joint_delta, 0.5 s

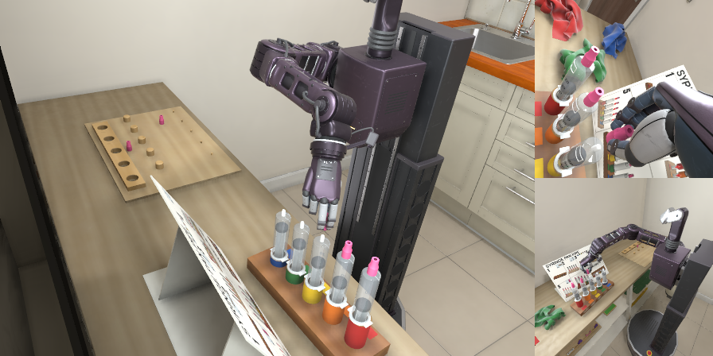R joints 107 -19 -91 70 82 -62 46, 425 310 249, -1 -1 -100, 65 76 -1, 9, tips 13 29 104, 20 50 105, 5 51 105, -9 36 47, -18 35 43. Torso joints 632. Base. Camera 868 779 765, -46 -69 -56, -86 51 6

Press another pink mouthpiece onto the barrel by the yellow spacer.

R493501493507488508509491t500509498i498494497m500497499r500500500l500500500 B500500500
